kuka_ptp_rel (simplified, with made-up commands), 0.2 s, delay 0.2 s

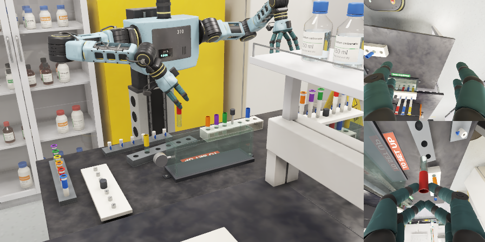R joints 104 73 -105 124 111 -56 -120, 420 -151 193, 12 55 -82, -97 26 3, 12, tips 18 -15 131, 19 13 130, -19 7 128, -19 -6 128. L joints 127 107 -94 121 93 -107 -75, 341 461 293, 26 0 -97, 0 100 0, 112, tips 19 66 131, 19 -66 131, -19 -66 131, -19 66 131. Torso joints 687. Base. Camera 1462 -810 615, -78 49 -38, 54 84 -3

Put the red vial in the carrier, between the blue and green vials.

R: PTP_REL {A1 3.07, A2 -10.45, A3 0.90, A4 -2.63, A5 -1.44, A6 1.54, A7 10.63}
R: GRIP(0.2)
